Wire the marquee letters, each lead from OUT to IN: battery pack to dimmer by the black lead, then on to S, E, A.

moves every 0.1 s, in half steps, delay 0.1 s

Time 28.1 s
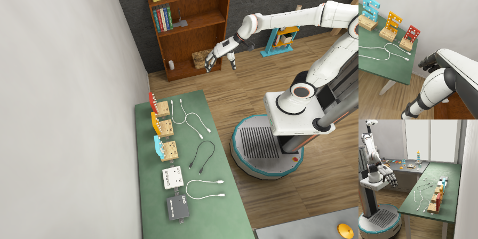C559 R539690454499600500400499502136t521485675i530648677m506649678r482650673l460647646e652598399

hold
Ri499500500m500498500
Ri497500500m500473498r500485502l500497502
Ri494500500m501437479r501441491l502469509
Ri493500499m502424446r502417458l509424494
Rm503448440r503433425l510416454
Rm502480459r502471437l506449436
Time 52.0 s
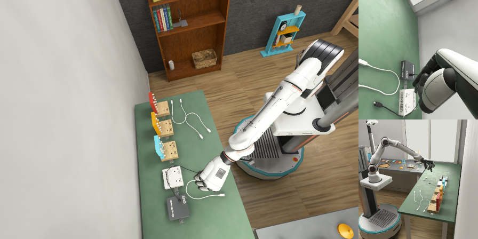C559 R499716289448585511466490407000t530563614i525567677m509562605r486557594l468555585e609611373

R495508505497494504500
R493506507497494504500
R495506505497494504500
R497508506498490502500
R494512509498484502500
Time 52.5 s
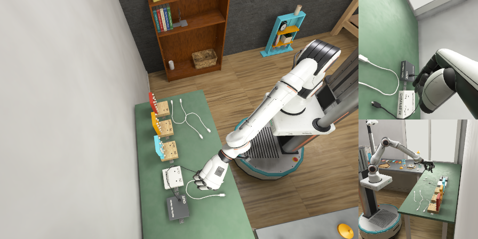C559 R498719290444583505472487405000t530563614i525567677m509562605r486557594l468555585e607612374

R492514513498478498500
R492520513499474496500
R489524514499472496500
R483522517499470496500
R478516518499464492500
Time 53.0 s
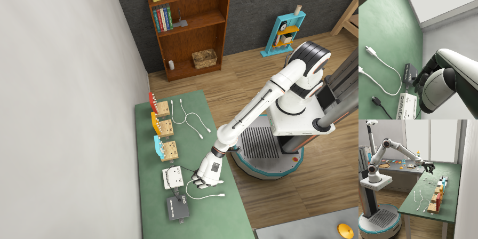C559 R494724291445583492495487401000t530563614i525567677m509562605r486557594l468555585e600615376

R476522522502458486500
R473522524509454483500
R475524524513454482500
R482528523515456484500
R487534518515462486500
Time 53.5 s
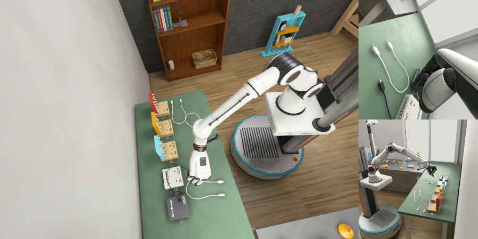C559 R489731297463591481534495406000t530563614i525567677m509562605r486557594l468555585e583630376

R492538513514470492500
R497540508511480496500
R500538502504490499500
R502532500
R502522500
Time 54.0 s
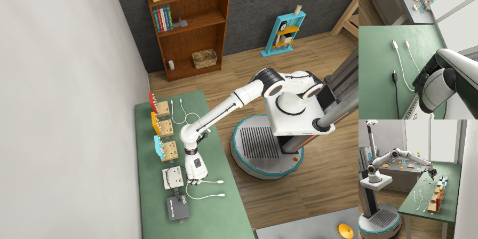C559 R488742298470594483549500413000t530563614i525567677m509562605r486557594l468555585e575641374

R502512500500502500500
hold
hold
hold
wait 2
Rt500501507i498511503
